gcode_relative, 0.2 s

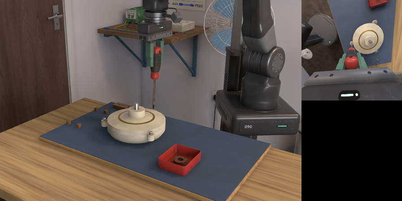R 299 -433 222, 0 0 -100, 71 -71 0, 31. Camera 1434 -517 529, -93 6 -36, 6 100 1

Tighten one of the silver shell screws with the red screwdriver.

G91 G1 X-0.2 Y0.0 Z0.0 A0.4 B0.3 C24.9 S21.8
